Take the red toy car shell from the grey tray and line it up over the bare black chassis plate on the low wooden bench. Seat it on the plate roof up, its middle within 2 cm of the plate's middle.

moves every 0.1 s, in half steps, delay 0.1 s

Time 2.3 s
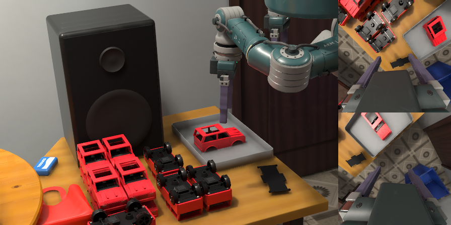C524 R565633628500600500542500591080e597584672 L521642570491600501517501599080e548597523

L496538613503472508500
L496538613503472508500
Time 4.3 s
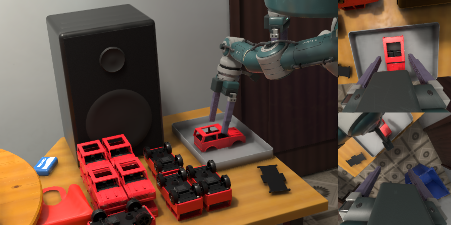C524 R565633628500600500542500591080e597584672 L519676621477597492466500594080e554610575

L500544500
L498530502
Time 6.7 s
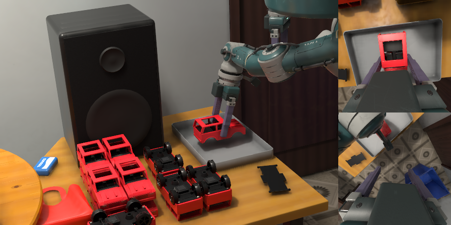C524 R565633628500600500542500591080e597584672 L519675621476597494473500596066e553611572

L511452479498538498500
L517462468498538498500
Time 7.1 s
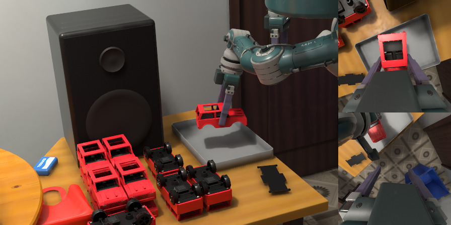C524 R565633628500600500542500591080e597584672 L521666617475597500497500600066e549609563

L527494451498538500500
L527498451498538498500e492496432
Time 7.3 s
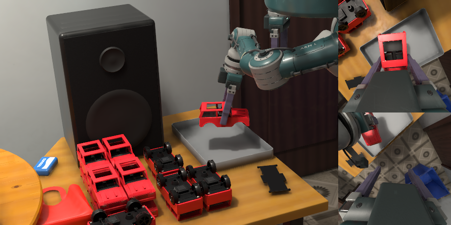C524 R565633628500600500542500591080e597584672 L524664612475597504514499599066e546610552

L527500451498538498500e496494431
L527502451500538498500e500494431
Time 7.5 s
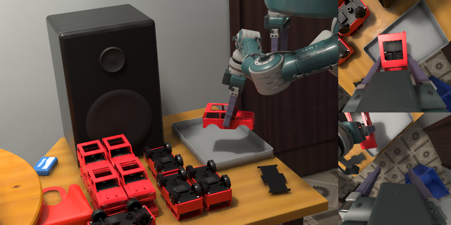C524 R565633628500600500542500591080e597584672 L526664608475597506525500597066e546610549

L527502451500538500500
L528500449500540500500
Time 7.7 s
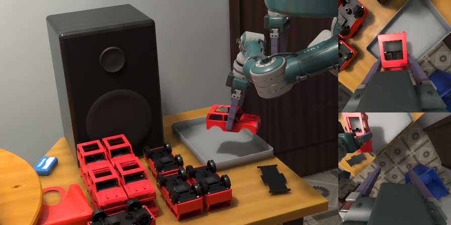C524 R565633628500600500542500591080e597584672 L530664602477597511541500591066e546609538

L528500449498540500500
L525500451498538500500
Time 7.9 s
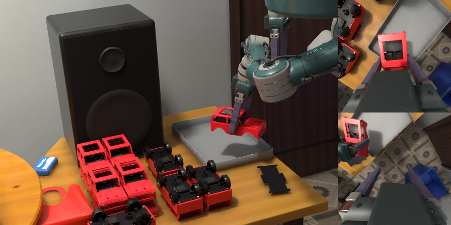C524 R565633628500600500542500591080e597584672 L533664596479597514554500584066e547608531

L527500453500538498500
L527500451500538498500
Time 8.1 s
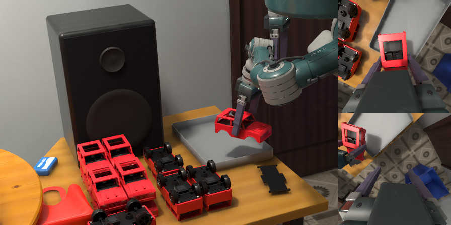C524 R565633628500600500542500591080e597584672 L535664593480597515562500579066e548607528

L527500451500538500500
L527500451498538500500
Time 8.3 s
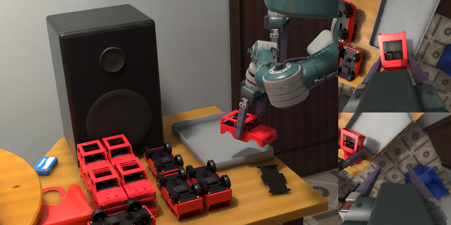C524 R565633628500600500542500591080e597584672 L538664588483597519572499569066e550606521

L528500449498538500500
L528502449500538500500
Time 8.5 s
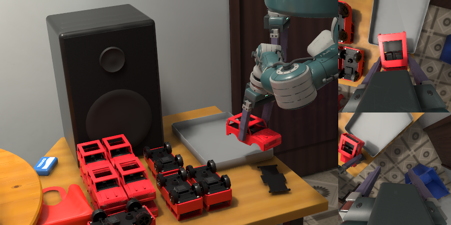C524 R565633628500600500542500591080e597584672 L540664583485597520581500559066e553604515

L528502449500538500500
L527508451500538500500
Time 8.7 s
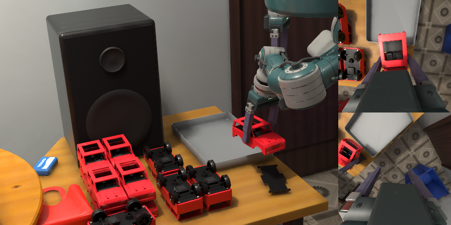C524 R565633628500600500542500591080e597584672 L544664576489597523590500544066e559601506

L525514453500538500500
L524526459498540500500
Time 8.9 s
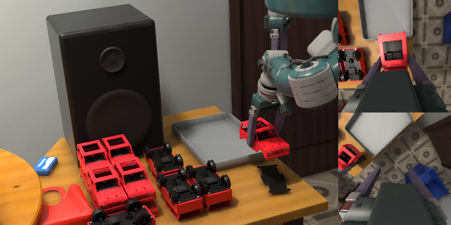C524 R565633628500600500542500591080e597584672 L547665571492597524595500532066e563598502

L519536466498536500500
L513544478498526500500
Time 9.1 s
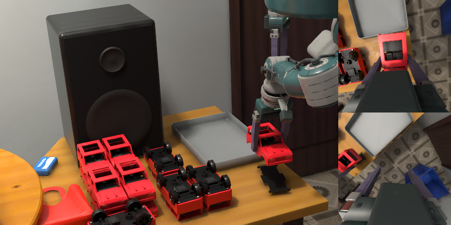C524 R565633628500600500542500591080e597584672 L549667568494597525598500522066e564598500

L506542489500514500500
L503528496500506500500
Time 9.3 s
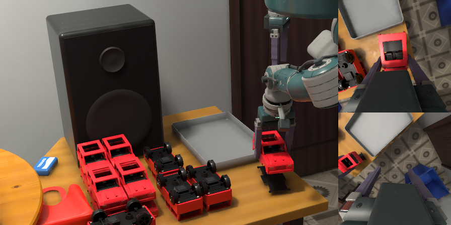C524 R565633628500600500542500591080e597584672 L550672565497597524599500511066e566598499

hold
hold
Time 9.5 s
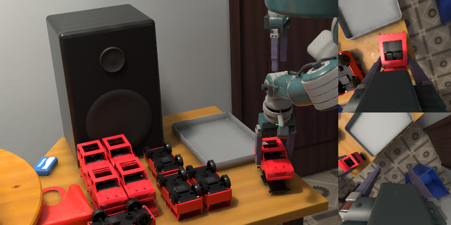C524 R565633628500600500542500591080e597584672 L550675565498597525600500509066e566599499

hold
L500514502
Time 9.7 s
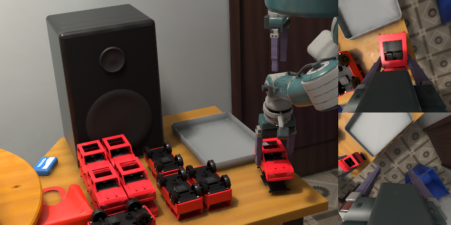C524 R565633628500600500542500591080e597584672 L550675565498597525600500509066e566599499

L500530502
L502536502
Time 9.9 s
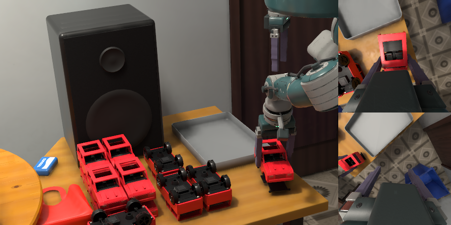C524 R565633628500600500542500591080e597584672 L550677565498597525600500509066e565599500

L502528502
L502520500
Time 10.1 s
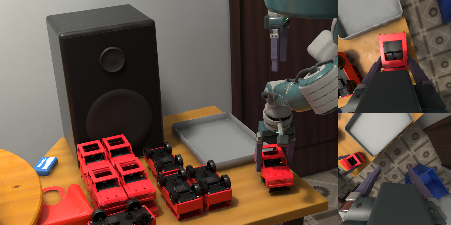C524 R565633628500600500542500591080e597584672 L551681565498597525600500509066e565602501

L500516500
L500512500
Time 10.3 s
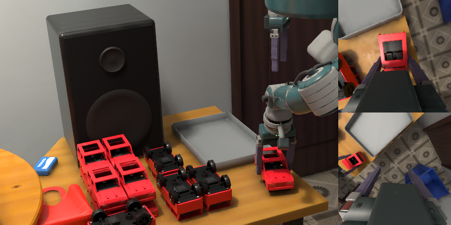C524 R565633628500600500542500591080e597584672 L551683565498597525600500509066e564602501

L500508500
L500504500
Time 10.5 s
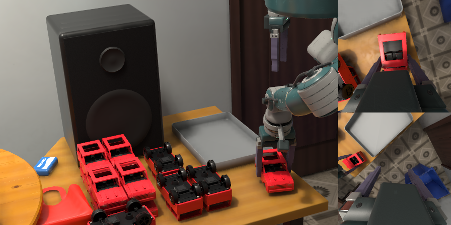C524 R565633628500600500542500591080e597584672 L551684565498597525600500509066e564603501

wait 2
L500502500500502500514
hold
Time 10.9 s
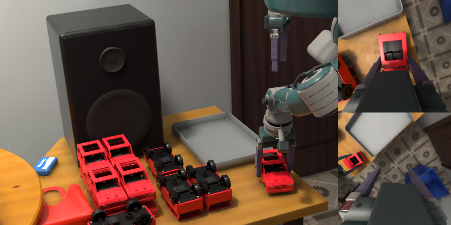C524 R565633628500600500542500591080e597584672 L551684565498597525600500509066e564603501

hold
hold
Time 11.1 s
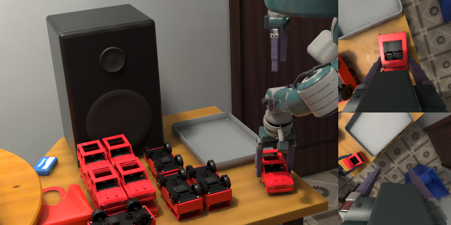C524 R565633628500600500542500591080e597584672 L551684565498597525600500508066e564603501

hold
hold
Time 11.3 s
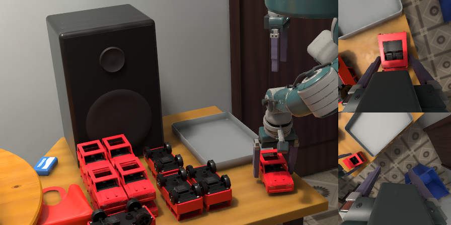C524 R565633628500600500542500591080e597584672 L551684565498597525600500508080e564603501

L500484500
L500458500
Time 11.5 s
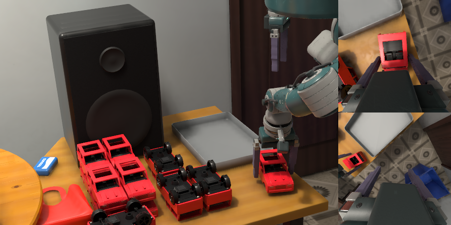C524 R565633628500600500542500591080e597584672 L551684565498597525600500508080e564603501

L498430500
L498414500
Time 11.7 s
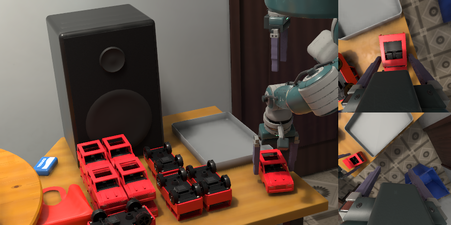C524 R565633628500600500542500591080e597584672 L551679565498597525600500508080e565600500

L500414500
L502424500
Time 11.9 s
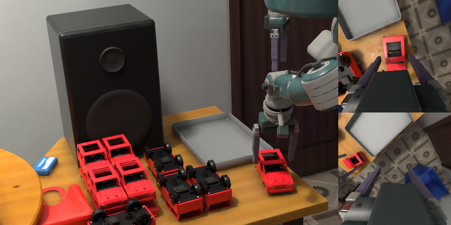C524 R565633628500600500542500591080e597584672 L550669565498597525600500508080e566596498

L500448500
L500476500
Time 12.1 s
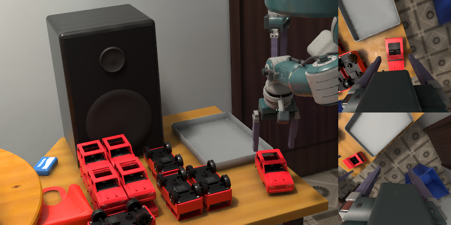C524 R565633628500600500542500591080e597584672 L551664565498597525600500508080e567595498

L500494500
hold
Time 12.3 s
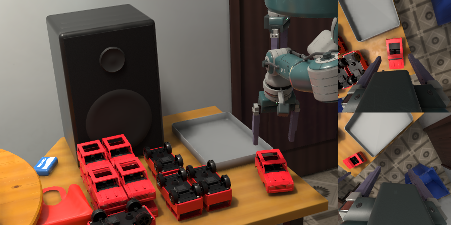C524 R565633628500600500542500591080e597584672 L551661565498597525600500508080e567594497

hold
hold
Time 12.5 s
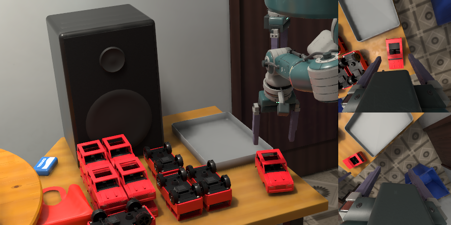C524 R565633628500600500542500591080e597584672 L551661565498597525600500508080e567594497

hold
hold
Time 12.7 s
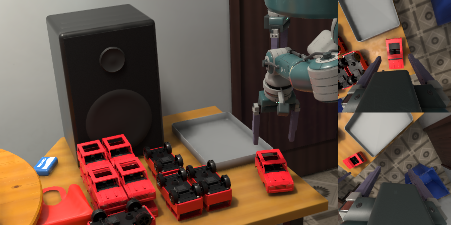C524 R565633628500600500542500591080e597584672 L551661565498597525600500508080e567594497

hold
hold
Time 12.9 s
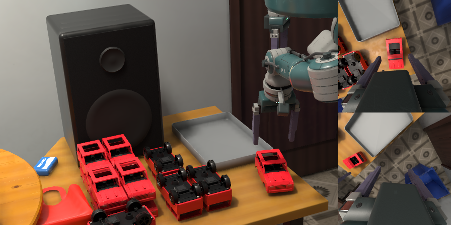C524 R565633628500600500542500591080e597584672 L551661565498597525600500508080e567594497

hold
hold
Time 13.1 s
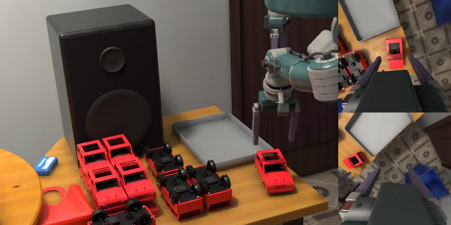C524 R565633628500600500542500591080e597584672 L551661565498597525600500508080e567594497

done
